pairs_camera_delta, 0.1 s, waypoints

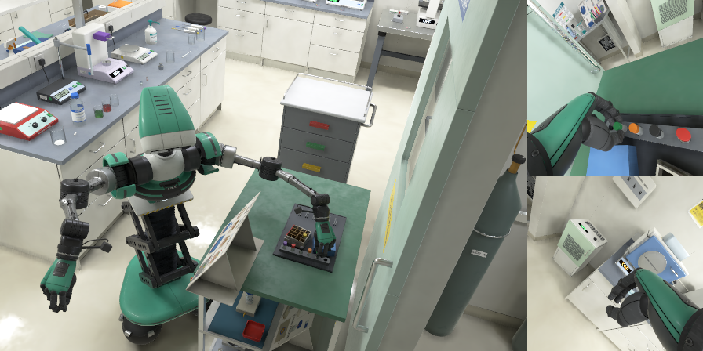R -574 373 1291, -19 86 48, -10 47 -88, 10, tips 15 33 124, 21 57 126, 4 59 126, -10 43 56, -22 41 51. L 229 320 1872, -10 81 58, -28 -59 76, 13, tips 15 -33 124, 24 -60 125, 7 -61 125, -10 -40 66, -21 -39 60. Base. Camera 1386, 9 -81 -58

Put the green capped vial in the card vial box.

R: position x=+0 y=+0 z=-1 grip=-1 thumb thumb_x=+0 thumb_y=+0 thumb_z=+0 index index_x=+0 index_y=+0 index_z=+0 middle middle_x=+1 middle_y=+0 middle_z=+0 ring ring_x=+0 ring_y=+0 ring_z=+0 little little_x=+0 little_y=+0 little_z=+0 | L: position x=+0 y=+0 z=+0 rotation rx=-0.1 ry=-0.7 rz=+0.0 grip=-8 thumb thumb_x=+0 thumb_y=-4 thumb_z=+0 index index_x=+0 index_y=+5 index_z=+0 middle middle_x=+0 middle_y=+5 middle_z=+0 ring ring_x=+0 ring_y=+0 ring_z=-1 little little_x=+0 little_y=+0 little_z=+0 | base forward=+0 left=+0 turn_left=-0.1
